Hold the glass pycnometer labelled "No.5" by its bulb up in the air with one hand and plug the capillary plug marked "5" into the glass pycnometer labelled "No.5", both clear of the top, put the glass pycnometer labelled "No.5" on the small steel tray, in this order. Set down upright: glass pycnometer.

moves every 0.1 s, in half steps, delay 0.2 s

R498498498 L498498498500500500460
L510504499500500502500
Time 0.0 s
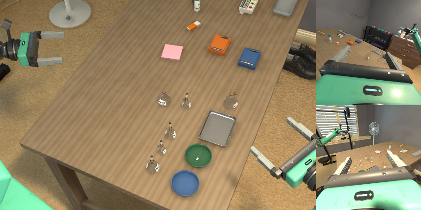C553 R560705379443507582580483557110e540756280 L414716471599508511512495401110e300756408

L526516498501502508500
L550530497501504514500
L570542497501504520500
L584550495500504524500
L593554494500506528500
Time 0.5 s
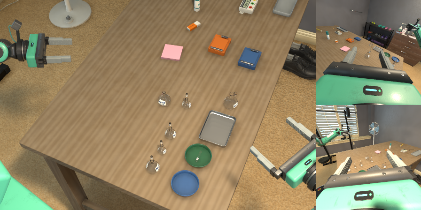C553 R560705379443507582580483557110e540756280 L422721471598515509510496401070e301753412

L597558494500506528500e576496561
L597558494502506528500e591508554
L597558494502506528500
L597556494500506528500
L597558494500506530500
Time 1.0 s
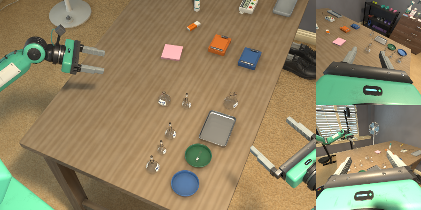C553 R560705379443507582580483557110e540756280 L446736470592538505506499400070e316750427

L595558494502506530500
L595558494502506528500
L593560494500506528500
L572566495501504522500
L542574497501502514500
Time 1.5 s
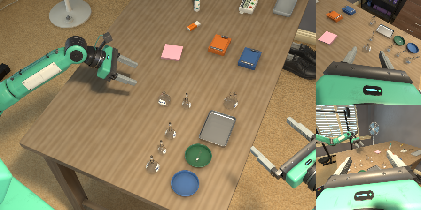C553 R560705379443507582580483557110e540756280 L471752470580560500500500400070e343751437

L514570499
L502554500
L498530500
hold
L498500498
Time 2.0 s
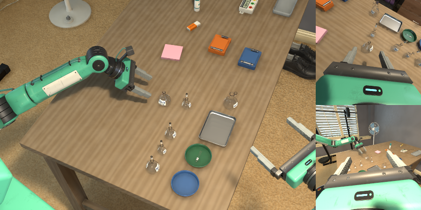C553 R560705379443507582580483557110e540756280 L479768469574567499498500400070e355755436

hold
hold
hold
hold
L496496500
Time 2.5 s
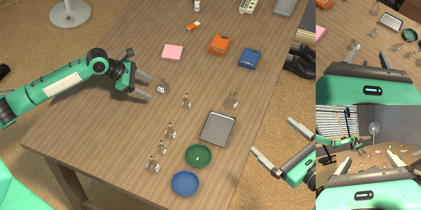C553 R560705379443507582580483557110e540756280 L479769469574567499498500400070e355755436

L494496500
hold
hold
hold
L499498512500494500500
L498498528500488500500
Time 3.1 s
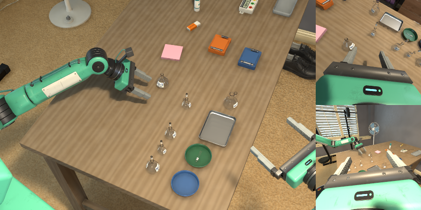C553 R560705379443507582580483557110e540756280 L479769469574567499499500400070e355755436

L497498546500480500500e508492507
L496500556500476500500
L500506560500474500500
L508514555500478500500
L517522543502482500500
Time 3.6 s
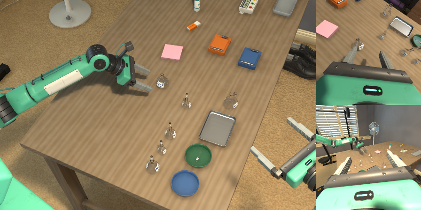C553 R560705379443507582580483557110e540756280 L479769479574567510513500401070e356754437

L522530529502488500500
L525534518
L525536510
L528538508
L526538506
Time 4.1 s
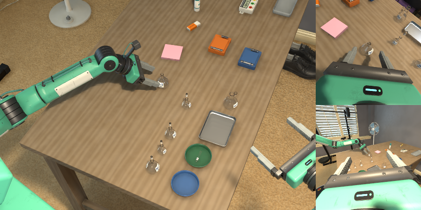C553 R560705379443507582580483557110e540756280 L484777488572567518524500403070e363756436

L522530505
L516522503e522498497
L508510503e514496501
L502502500e508498501
Le504500500
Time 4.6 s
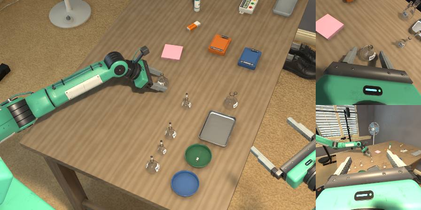C553 R560705379443507582580483557110e540756280 L490785490572567518524500403070e370757434

hold
L498496500500500498494
hold
L498498498500500500494
hold
L498498500500500500494
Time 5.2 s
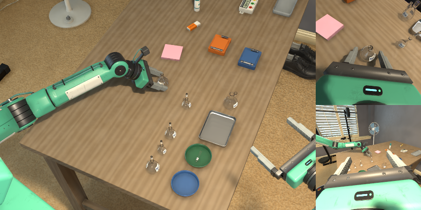C553 R560705379443507582580483557110e540756280 L491785490572567518524500403064e370757434

hold
L496498500500500500494
hold
L498498498500500500494
hold
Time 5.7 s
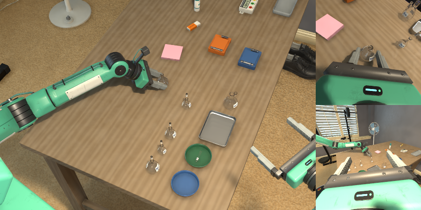C553 R560705379443507582580483557110e540756280 L491786490572567518524500403049e371757434

L498496498
L498482500
L498466500
L498446500
L496432498
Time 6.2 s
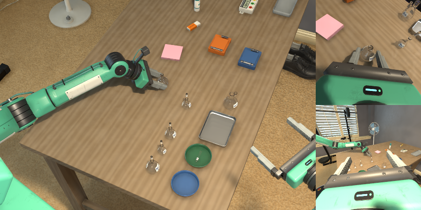C553 R560705379443507582580483557110e540756280 L491785490572567518524500403048e371757434

L496418500
L498414500e505466522
L498420500
L496432498
L498450498
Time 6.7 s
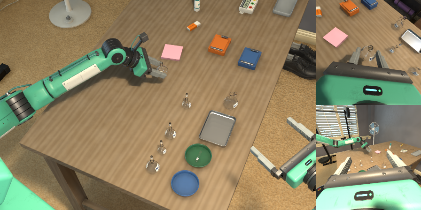C553 R560705379443507582580483557110e540756280 L491767490572567518524500403048e371751438

L498464500
L498482498
hold
hold
hold
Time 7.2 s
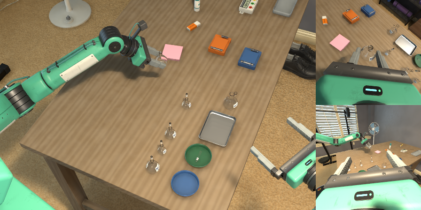C553 R560705379443507582580483557110e540756280 L491756490572567518524500403048e371747441

R492506503494504500460
R487514509488508499460
R479524513482512499460
R475532518476514500460
R471538522470518500460
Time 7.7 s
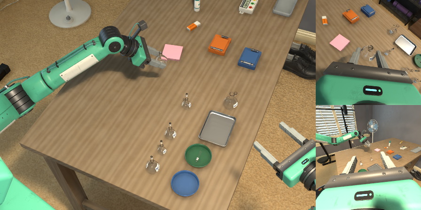C553 R559707380445510583582485556074e540756278 L491756490572567518524500403048e371747441

R469538522468520498500
R469540522468520498500
R469540522468520500500
R469542522468520500500
R469542520468520500500
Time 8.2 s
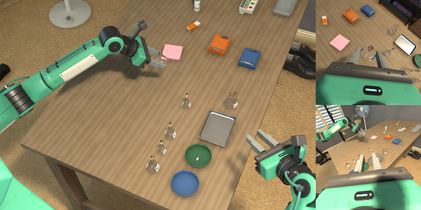C553 R552718387460534585590499543024e541753271 L491756490572567518524500403048e371747441

R469540520468518500500
R467540520466518500500
R469540518468520498500
R469540518468520498500
R469538518468520500500
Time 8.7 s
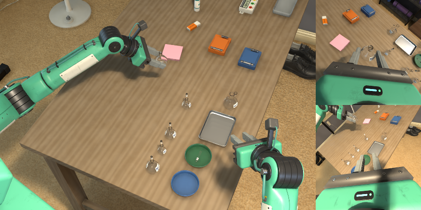C553 R545728392472556578596509527024e545747272 L491756490572567518524500403048e371747441

R467538518468520500500
R467540518468520500500
R469540516466520500500
R469538516466520498500
R467538516468520498500e491502574
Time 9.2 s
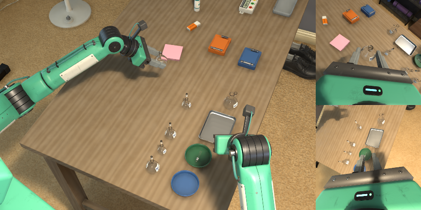C553 R537739397485577562599514506024e547745283 L491756490572567518524500403048e371747441

R467538516468518500500
R467538516468518500500
R467536516468520498500e494484568
R465536514468520498500e500474562
R467534512468520500500e500468562
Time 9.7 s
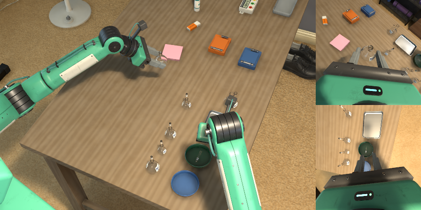C553 R528751402495593536598512482024e546745300 L491756490572567518524500403048e371747441

R467536514468520500500e496468562
R467538514468520500500e496462562
R467544512470518500500e496460556
R477558509478512499500e500468538
R490566503490506499500e505478512
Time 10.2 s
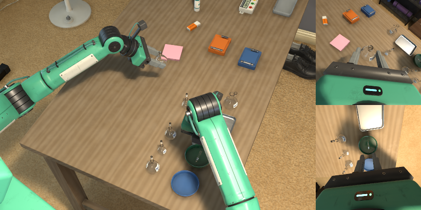C553 R521760406500599510593504464024e545737316 L491756490572567518524500403048e371747441

R496560498e504494498
R498538498
R498520498500500500500
hold
hold
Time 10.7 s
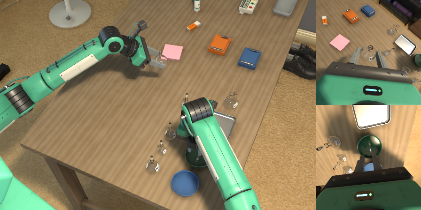C553 R518775407500600500591500459024e546732319 L491756490572567518524500403048e371747441

hold
hold
hold
R498496498
R498496496
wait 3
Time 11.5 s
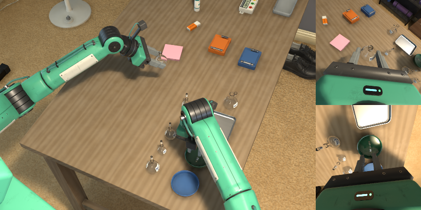C553 R517775407500600500591500459024e546733319 L491756490572567518524500403048e371747441

R502514496
R505530490500502500500
R505544486
R505544488500502500500
R503538492
R500528496
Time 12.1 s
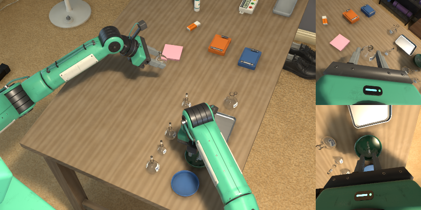C553 R518780406500600500591500458024e546735317 L491756490572567518524500403048e371747441

R500518500
R498514500
hold
R498510498
hold
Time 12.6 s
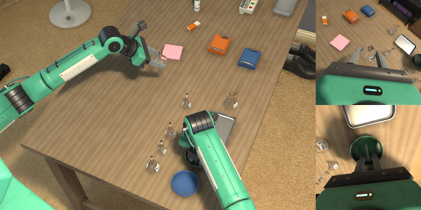C553 R519788405500600500591500457024e545737316 L490755490572567518524500403048e371747441

hold
R498504498
R498500498
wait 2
R498500498500500500493
hold
